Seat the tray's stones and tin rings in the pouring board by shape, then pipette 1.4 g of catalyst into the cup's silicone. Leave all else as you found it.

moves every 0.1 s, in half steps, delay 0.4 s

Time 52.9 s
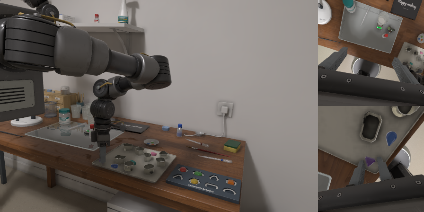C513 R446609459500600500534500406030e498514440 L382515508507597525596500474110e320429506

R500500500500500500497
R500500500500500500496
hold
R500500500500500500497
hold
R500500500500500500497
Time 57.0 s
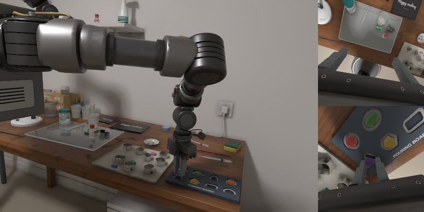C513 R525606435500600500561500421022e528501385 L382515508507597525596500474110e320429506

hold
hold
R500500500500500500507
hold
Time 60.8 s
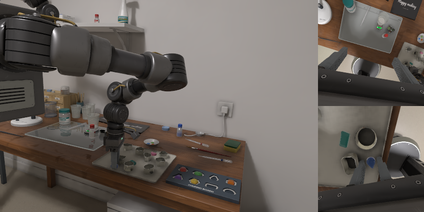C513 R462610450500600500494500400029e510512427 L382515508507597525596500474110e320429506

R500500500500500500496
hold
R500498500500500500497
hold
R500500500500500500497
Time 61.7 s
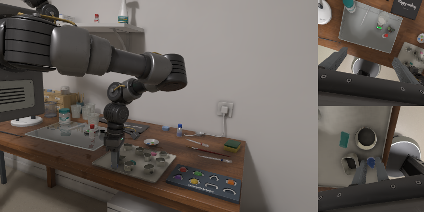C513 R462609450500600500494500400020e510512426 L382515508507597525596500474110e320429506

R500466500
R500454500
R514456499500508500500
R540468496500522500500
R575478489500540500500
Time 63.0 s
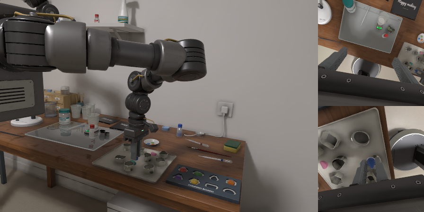C513 R488597447500600500448500414020e523500403 L382515508507597525596500474110e320429506

R627502484501580498500
R627504484500578500500
R627508484498572499500
R627512484498566499500
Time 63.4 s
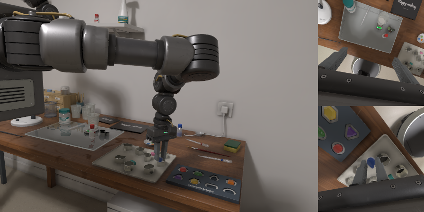C513 R512596444500600500413500451020e527500390 L382515508507597525596500474110e320430506

R627514484499564497500
R614520486501558498500
R593526486501550498500
R560524494501534498500
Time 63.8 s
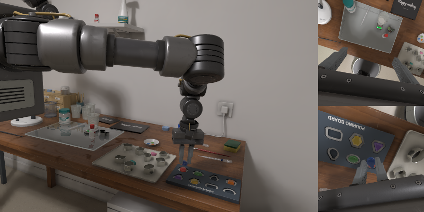C513 R536597440499600500400499498020e527501387 L382515508507597525596500474110e320429506

R529514499
hold
hold
R498498499
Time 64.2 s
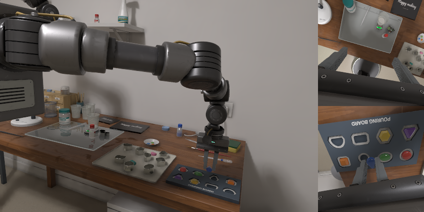C513 R557601437499600500406499534020e526506392 L382515508507597525596500474110e320429506

R500500500500500500500
R500512500500502500500
R500524500500504500500
R499528497
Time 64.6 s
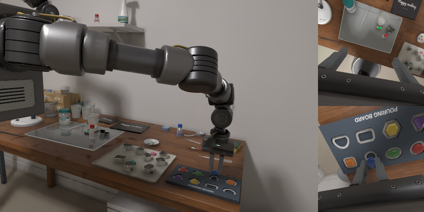C513 R559603437500600500408500538020e526507392 L382515508507597525596500474110e320429506

R499524497
R500516500
R499510502
hold
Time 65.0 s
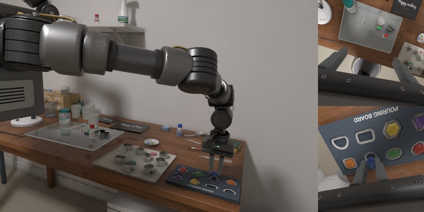C513 R559605437500600500408500540020e525509393 L382515508507597525596500474110e320429506

hold
hold
hold
R501500498500502500507
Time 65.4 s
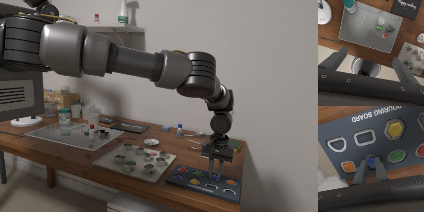C513 R559608437500600500408500540020e525510394 L382515508507597525596500474110e320429506

hold
hold
hold
R500496500
R500490500
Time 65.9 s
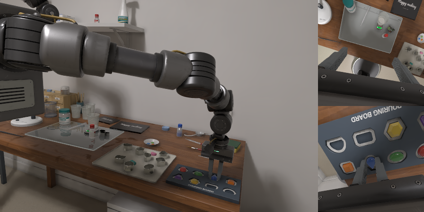C513 R559608437500600500409500541021e525510394 L382515508507597525596500474110e320429506

R499482502
R498478499
R485476505500492500500e506474494
R461476509500482500500e508472486
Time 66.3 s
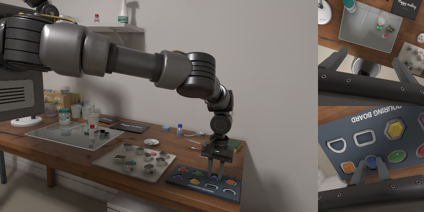C513 R559608437500600500409500541027e525510394 L382515508507597525596500474110e320429506

R429476520500470500500
R402474526500460500500
R386474533500450500500
R380478532499446502500
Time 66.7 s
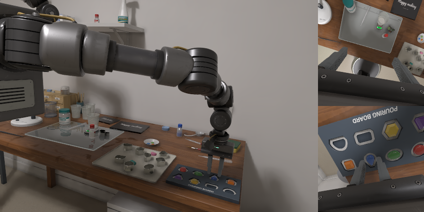C513 R556604438500600500407500536027e526506392 L382515508507597525596500474110e320429506

R378484535499442502500
R378490535499438502500e493488538
R378496535500436500500
R378500535500434500500
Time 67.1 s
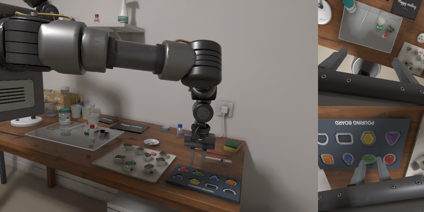C513 R536599443501600500400501507027e527503390 L382515508507597525596500474110e320429506

R376504534499436502500
R376508534499438502500
R379512533499442502500e470508576
R379514533500446500500e464510581
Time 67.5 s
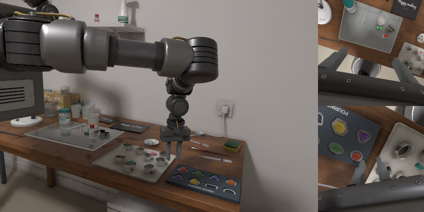C513 R513598450501600500406501467027e525501397 L382515508507597525596500474110e320429506

R391516532500454500500e460512581
R410516525500462500500e465514565
R441510516499474502500e474510543
R471506506e488504519
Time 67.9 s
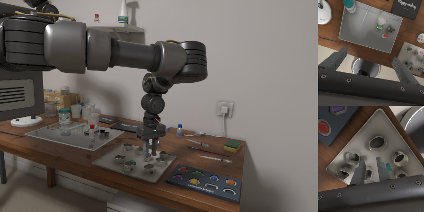C513 R490600457500600500425500433027e520503412 L382515508507597525596500474110e320429506

R492502502502496501500
hold
hold
R500498500500500500497
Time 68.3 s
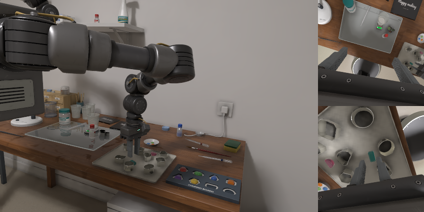C513 R477602461500600499440500420027e514505421 L382515508507597525596500474110e320429506

R500500500500500500496
hold
hold
hold
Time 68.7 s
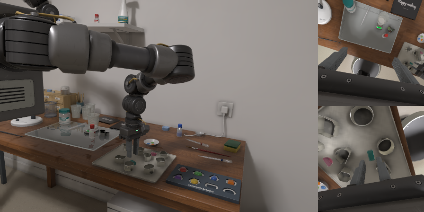C513 R477602460500600500440500420027e514505421 L382515508507597525596500474110e320429506

hold
R501516498
R501534498
R501542498
R500534500
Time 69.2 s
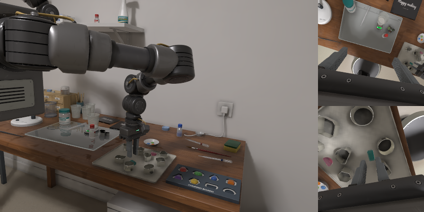C513 R477602461500600500440500420023e514505421 L382515508507597525596500474110e320429506

R500518500
hold
R498500499
hold
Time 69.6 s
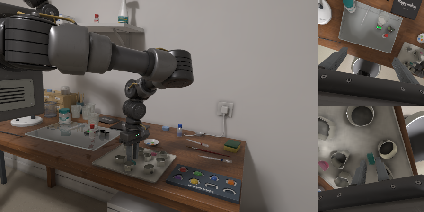C513 R478609460500600500440500420023e514510421 L382515508507597525596500474110e320429506

hold
R500500500500500500497
R500500500500500500496
hold
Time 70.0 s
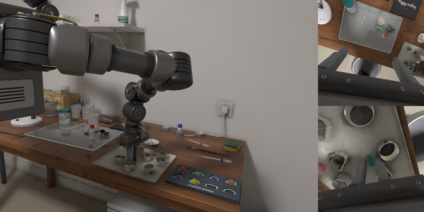C513 R477609460500600500440500420023e514510421 L382515508507597525596500474110e320429506

R500500500500500500497
hold
R500500500500500500497
hold
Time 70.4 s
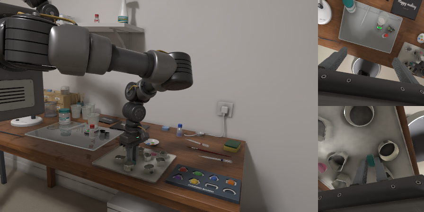C513 R477609460500600500440500420019e514510421 L382515508507597525596500474110e320429506

hold
R500492500
R500480500
R500464500
R500454500
R513454494500498500500
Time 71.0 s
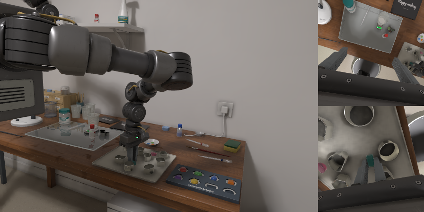C513 R478609460500600500440500420015e514510421 L382515508507597525596500474110e320429506

R537468483498496499500
R565478470500494500500e531474446
R590482457499492502500e539472425 Le500502500
R606480450499492502500
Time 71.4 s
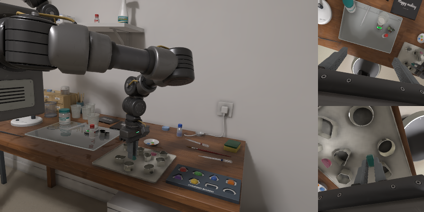C513 R478602460500600501440500420015e515505420 L382515508507597525596500474110e320429506

R611484446500490500500
R612486447500488500500
R613494445500488500500
R614496448500488500500
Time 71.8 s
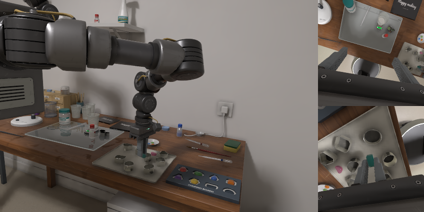C513 R493598453500600500444500417015e522500407 L382515508507597525596500474110e320430506

R614500448501488498500e517488431
R614504448501488498500
R612508447500488500500
R612510447500490500500
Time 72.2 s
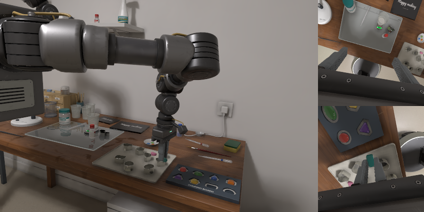C513 R514596443499600500450500413015e527498390 L382515508507597525596500474110e320429506

R610514448499490497500
R601520454499492497500
R581526463501492498500
R552524476
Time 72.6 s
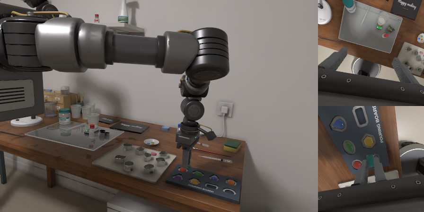C513 R536597433499600500457500410015e528498380 L382515508507597525596500474110e320429506

R524514487
hold
R500500500498500499500
hold
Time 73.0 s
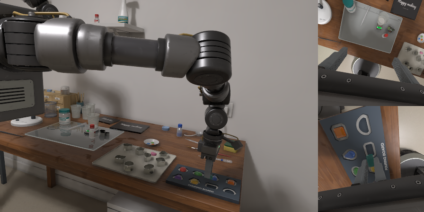C513 R551601425500600500461500408015e528500378 L382515508507597525596500474110e320429506

hold
R500514500e499502506
R500528500e496508510
R500532500
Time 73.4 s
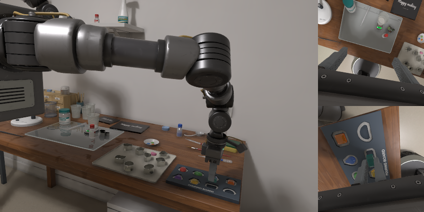C513 R553602425500600500462500408015e528501378 L382515508507597525596500474110e320429506

R500524500
R500514500
R500508500
R500504500
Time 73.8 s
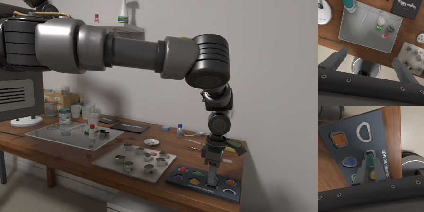C513 R553606424500600500462500408015e528502380 L382515508507597525596500474110e320429506

hold
hold
hold
R500500500500500500529
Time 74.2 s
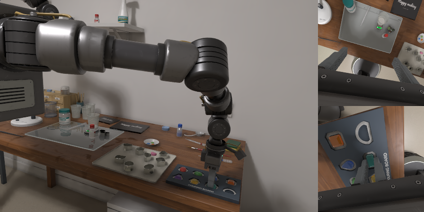C513 R553608425500600500462500408015e528503380 L382515508507597525596500474110e320429506

hold
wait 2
R500500500
hold
R500496500
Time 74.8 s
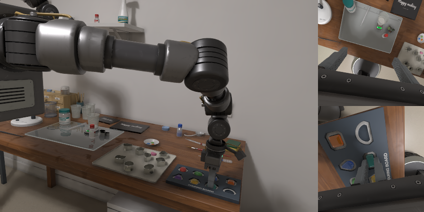C513 R553608424500600500462500408024e528504380 L382515508507597525596500474110e320429506

R500488500
R500482500
R498476499
R483476504
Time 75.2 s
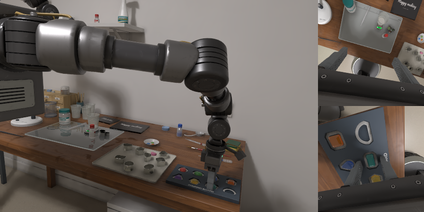C513 R553609425500600500462500408044e528504380 L382515508507597525596500474110e320429506

R456474515
R422474525500498500500
R390472534
R374474538500498500500e500484512
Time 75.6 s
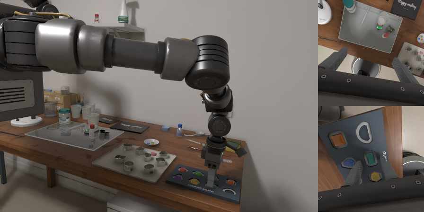C513 R552605425500600500462500408044e528501379 L382515508507597525596500474110e320429506

R367478541e498488529
R367486541499498502500e495492546
R367494541499496502500e493502561
R366502542e487506574
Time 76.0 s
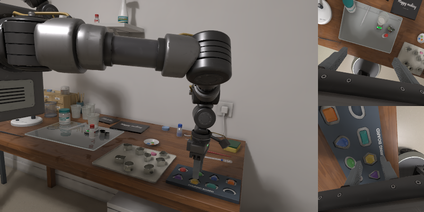C513 R534600430501600500462500407044e528499378 L382515508507597525596500474110e320429506

R366506542e482512587
R367508541500498500500e476518593
R368516539e468522602
R379516536e462522601
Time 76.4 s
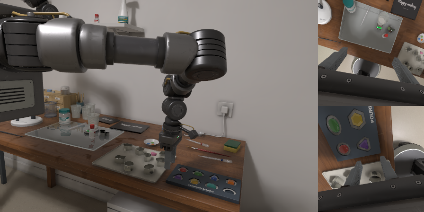C513 R509598438501600500464500407044e527498389 L382515508507597525596500474110e320430506

R399518532499498502500e463520587
R433512522
R466506510
R490502501
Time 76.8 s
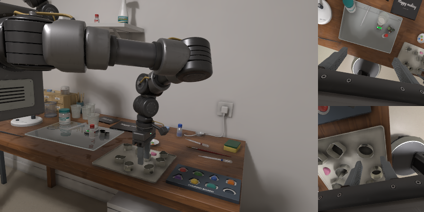C513 R485600446501600500465500406044e521502408 L382515508507597525596500474110e320429506

R501500498502500501500
hold
hold
R500514500
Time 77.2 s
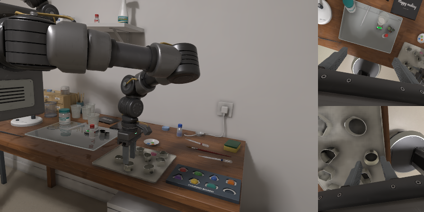C513 R476602449500600499466500406044e518504416 L382515508507597525596500474110e320429506

R500528500
R500536500
R500532500
R500520500
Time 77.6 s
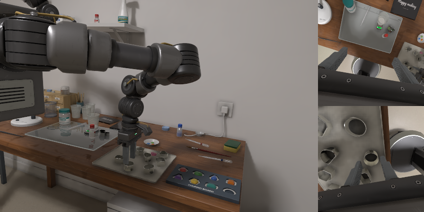C513 R476602449500600500466500406044e518505415 L382515508507597525596500474110e320429506

hold
hold
hold
R500498500500500500497
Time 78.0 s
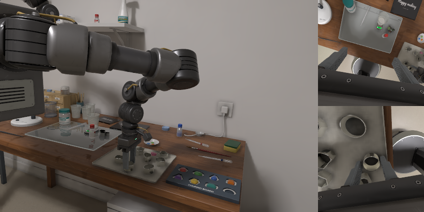C513 R476609449500600500466500406044e517509415 L382515508507597525596500474110e320429506

hold
hold
R500500500500500500497
hold
R500500500500500500497
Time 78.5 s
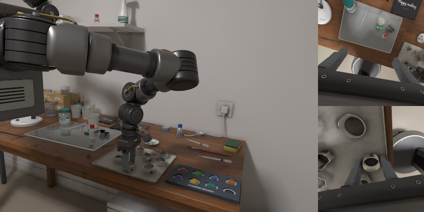C513 R476609449500600500466500406041e517509415 L382515508507597525596500474110e320429506

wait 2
R500494500
R500482500
R500466500
R498454499
R515454498
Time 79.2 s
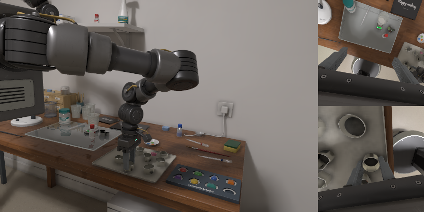C513 R476609449500600500466500406037e517509415 L382515508507597525596500474110e320429506

R546462502
R583470502e526462450
R613476504
R632482503
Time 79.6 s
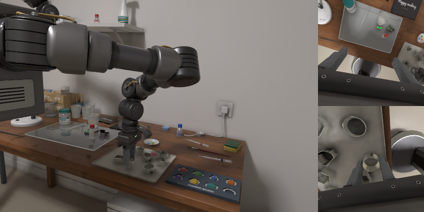C513 R476603449500600500466500406037e518506415 L382515508507597525596500474110e320429506

R639488503
R641500504
R641510504
R627518503e505502489
